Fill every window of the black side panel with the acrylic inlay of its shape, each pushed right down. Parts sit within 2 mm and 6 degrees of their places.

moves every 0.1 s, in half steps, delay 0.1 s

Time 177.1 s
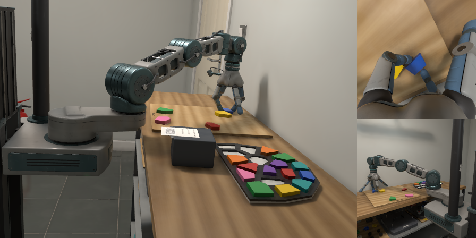C515 R560581613500600500596500527035t500473657i624500638m500527658r376500638e509524563

Rm500495500
Rt500501500m500497499
Rt500501499i498500502m500495498r502500502
Ri496500503r504500503
Rt500504499i496500504m500494498r504500504
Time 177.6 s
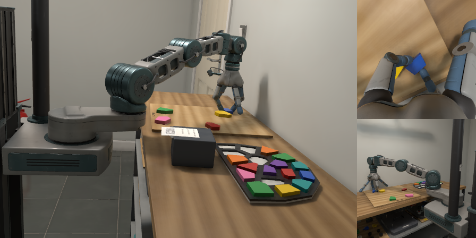C515 R560581613500600500596500527031t500475658i624500639m500524658r376500639e509524563

Ri496500504r504500504
Rt500504499i494500504r506500504
R500496500i498500502r502500502
R500476500500502500500i498500501r502500502
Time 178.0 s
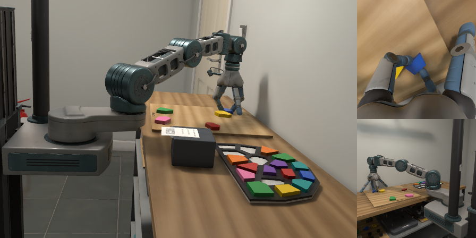C515 R560581613500600500596500527030t500475658i618500644m500524658r382500643e509524563

R498456494500504500500i497500502r503500502
R493448466500512500500i498500502r501500500
R491452433500524500500i498500502
R492468403501534502500r501500501e497476426
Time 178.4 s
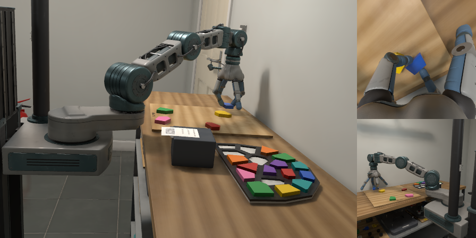C515 R559573610500600500597500523030t500475658i615500646m500524658r385500646e507516561

R486488390501540502500i502500499
R481500383498548501500i504500497r502500502
R483500375498556501500
R481500373498562501500
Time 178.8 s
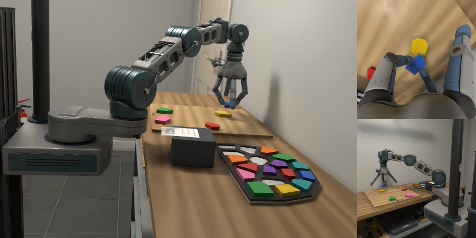C515 R556569584501600501599499487030t500475658i616500645m500524658r386500647e505513538

R481502373498564501500r499500499
R481502373498566501500
R484502374500568503500
R484502374500566503500r501500501
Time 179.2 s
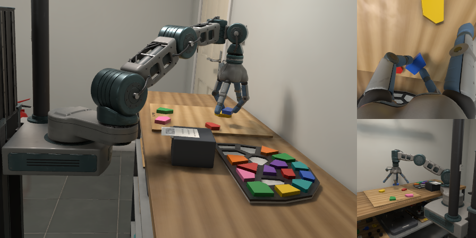C515 R553569557501600501582500443030t500475658i618500644m500524658r386500646e500513520

R484502374497564502500
R483502375497562502500e450494401
R483502375500560503500r498500499e446496399
R480500375501554502500e457500418
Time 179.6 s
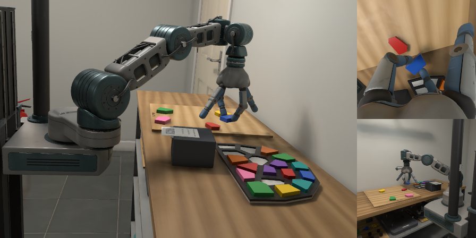C515 R550569534501600500552500414030t500475658i618500644m500524658r386500647e495513506

R487506389498544501500r497500497e464504435
R490514409498532501500
R488528428500524500500
R496538459500516500500
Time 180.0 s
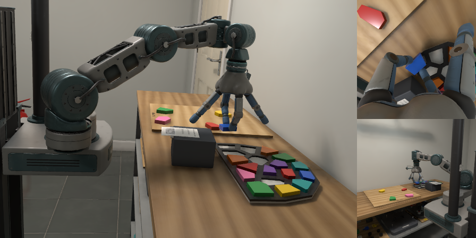C515 R546571507500600500518500402030t500475658i618500644m500524658r383500645e486516490

R497536482498508501500
R499524496
R502510499
hold
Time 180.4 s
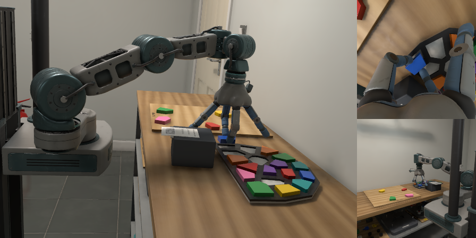C515 R546577504500600500513500401030t500475658i618500644m500524658r383500644e486521490

hold
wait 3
R501506502
R501510502
R500512500
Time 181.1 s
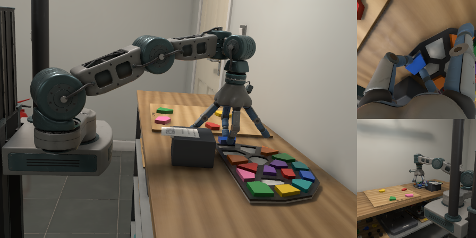C515 R546578504500600500513500401030t500475658i618500644m500524658r383500644e486521490

R500512500
R500512500
R500512500
hold
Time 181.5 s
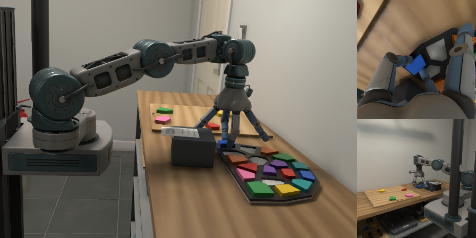C515 R546581504500600500513500401030t500475658i618500644m500524658r383500644e486524490

R500502500
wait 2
Rt500503499m500496499
Rt500501500m500499500
Rt500499500m500501500
Rt500497500m500503500
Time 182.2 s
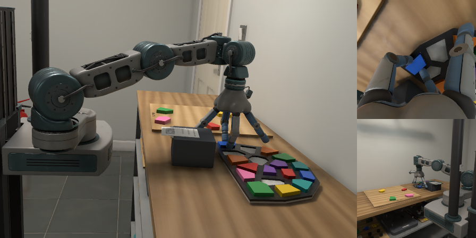C515 R546581504500600500513500401031t500475658i618500644m500525658r383500644e486525491

Rt500496500m500504500
hold
hold
Rt500498500m500502500
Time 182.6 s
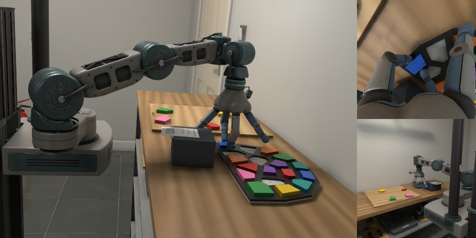C515 R546581504500600500513500401038t500471658i618500644m500528658r383500644e486525490

R500498500
R500488500
R499478506t500501500i502500499r498500498
R496480522i504500497m500499500r496500496
R495488538t500502500i505500496r495500495
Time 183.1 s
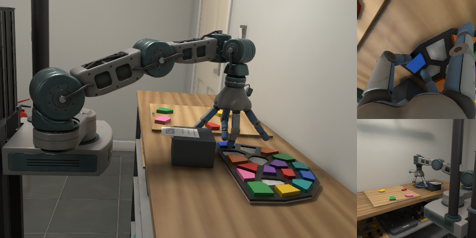C515 R546579504500600500513500401040t500470658i618500643m500529658r383500644e486523490

R497496537i504500496m500499499r495500496
R497504524i503500497
R498512511r498500498
R500516503
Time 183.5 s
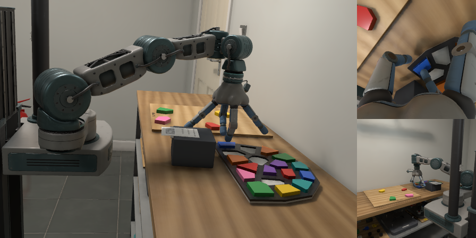C515 R545578511500600499513499401037t500472658i623500639m500528657r377500639e486521494

R500512500r499500499
hold
Rm500501501
hold
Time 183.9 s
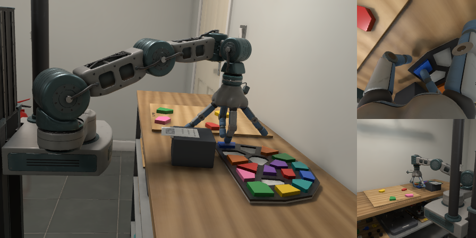C515 R545580511500600499513499401036t500472658i624500639m500527656r376500638e486523494

Rm500501502
Rm500502502e487506492
R500504500503500500500e481508487
Re480508485
Re480508485
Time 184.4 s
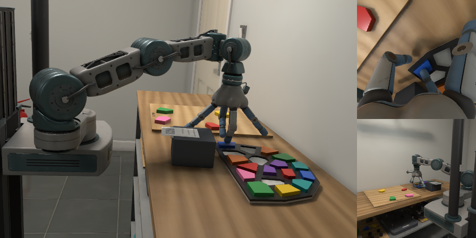C515 R545580511500600499513499401036t500472658i624500639m500527657r376500638e484523493

Rm500503502e480508485
R498500501t500495500m500509502
R495478503503488500500t500485499m500522501
R491452509500472500500m500523500
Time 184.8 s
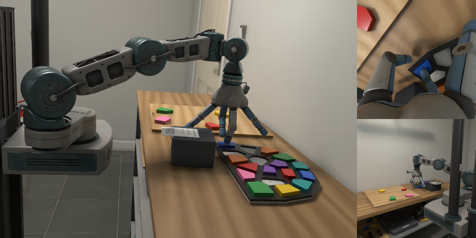C515 R544579511500600500514500401043t500469658i624500639m500531658r376500638e480522490

R478440521500454500500t500491500m500511499
R464446533500440500500m500500499
R456458538500432500500
R455470537501430502500m500497500
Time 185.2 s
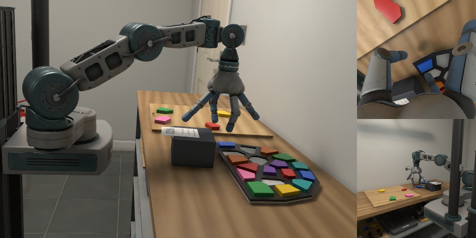C515 R540569516500600500543500410070t500457658i624500639m500546658r376500638e477512490

R457482536501432502500
R459488536500432500500
R459492536500432500500e466494497
R461496535501432502500e474490487
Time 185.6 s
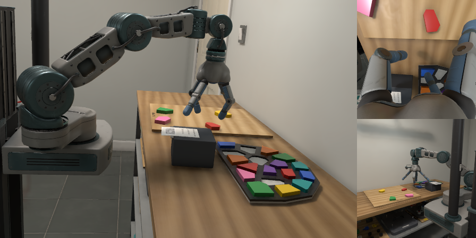C515 R531564523500600500583499444068t500457658i624500639m500544658r376500638e469507491

R461498532501432502500e481482487
R464496533501432502500e483482497
R463500534500432500500e484468499
R461500532500430500500e490456493
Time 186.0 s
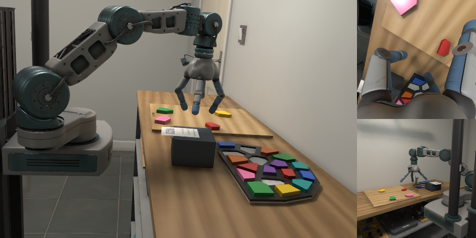C515 R522563531500600500600500493068t500457658i624500639m500543658r376500638e463503489

R463500531500432500500e496456491
R463500534500432500500e498464494
R461500535500432500500e502466496
R461500535501432502500e507470495
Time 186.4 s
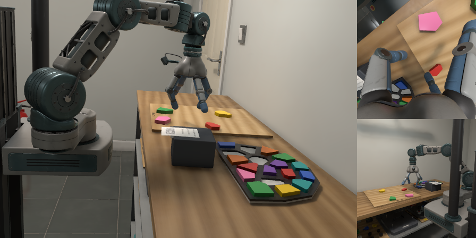C515 R514564538501600500590500544068t500457658i624500639m500543658r376500638e462494488

R459500536501432502500e509474499
R458504537500432500500e508480504
R454510540500432500500e506484508
R454518540500432500500e505490514
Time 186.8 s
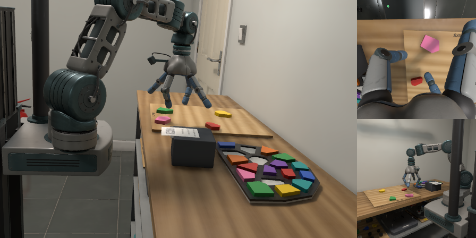C515 R504564547500600500550499586068t500457658i624500639m500543658r376500638e463488488

R455532537498434501500
R460544533500440500500
R476548522500458500500e513496518
R489542508500478500500e516494513
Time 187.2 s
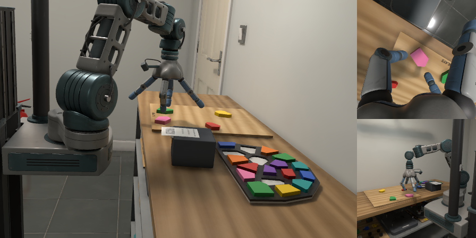C515 R495572555500600500506500600068t500457658i624500639m500543658r376500638e465487493

R500526503500492500500
hold
hold
hold
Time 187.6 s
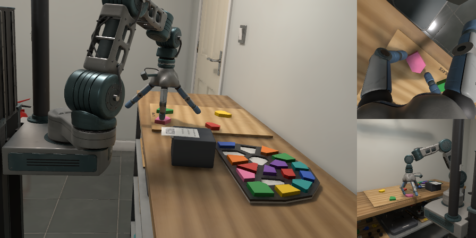C515 R494577555500600500499500600068t500457658i624500639m500543658r376500638e466487494

R500506500
R499514498
R499518498e508498504
R500516500e510496503
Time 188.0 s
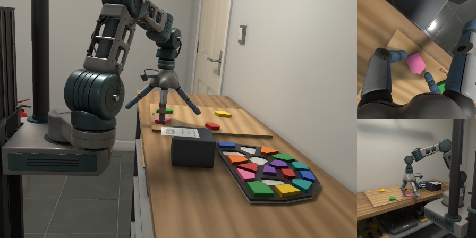C515 R494579555500600500500500600068t500457658i624500639m500543658r376500638e466487494

R501510502
R500504500
hold
R500502500
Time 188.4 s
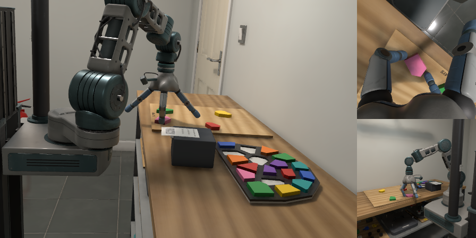C515 R494580555500600500500500600068t500457658i624500639m500543658r376500638e467487495

Rt500506500m500494500
hold
Rt500506500m500494500
Rt500502500m500498500
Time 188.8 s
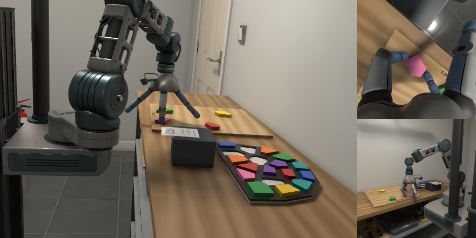C515 R494581555500600500500500600058t500462658i624500639m500539658r376500638e467487495

Rt500503499i499500501m500495499r501500501
Ri497500503r503500503
Rt500504499i496500503m500494498r504500504
Ri496500503r504500503
Ri496500503r503500502
Ri494500505r503500502
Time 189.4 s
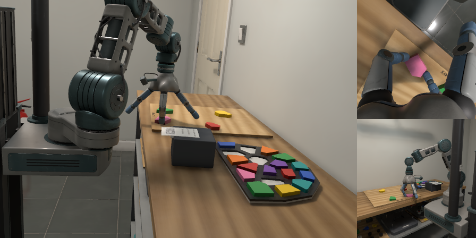C515 R494581555500600500500500600056t500463658i619500642m500538658r381500642e467487495

Rr505500504
R500496500
R500478500
R503456498500502500500
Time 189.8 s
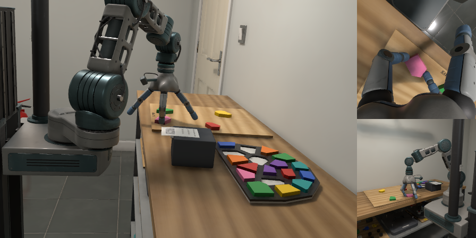C515 R494580555500600500500500600056t500463658i614500646m500538657r385500645e467487495

R524442488500510503500
R546438475500518503500
R571448455498526504500
R584460438498534504500
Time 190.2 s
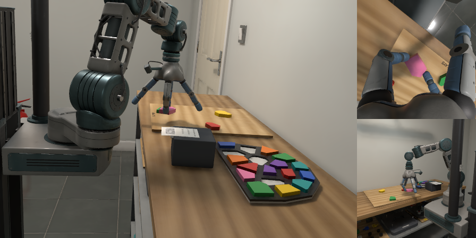C515 R501568551499600500509500600056t500463658i614500647m500538657r386500646e469485489

R589478425495542503500
R588492416495546503500
R584498411493550505500
R583500409493550505500
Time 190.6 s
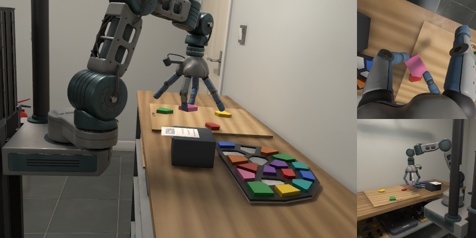C515 R517564537495600498536503593056t500463658i614500647m500538657r386500646e472485486

R580500409492550503500
R577500408492550503500
R576500407492548503500e541518486
R572504408492544503500e540524484
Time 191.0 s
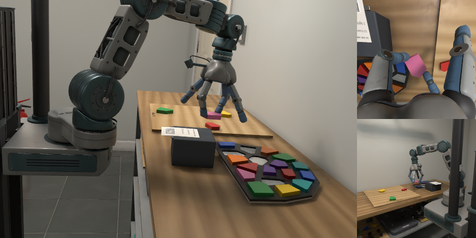C515 R537563514490599496571510570056t500463658i614500647m500538657r386500646e483489482

R559516410493538500500
R542530417493532500500
R524542437494524499500
R509550457497516500500
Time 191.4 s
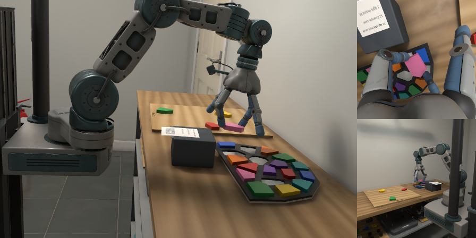C515 R548568495487599495587514547056t500463658i614500647m500538657r386500646e489493478

R501546477497510500500
R500536493
R498520501
R498506501
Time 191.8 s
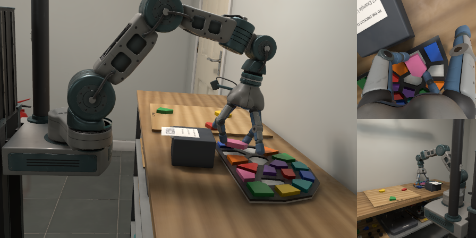C515 R549576491486599494590515541056t500463658i614500647m500538657r386500646e490494477

hold
hold
hold
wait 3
R500504500
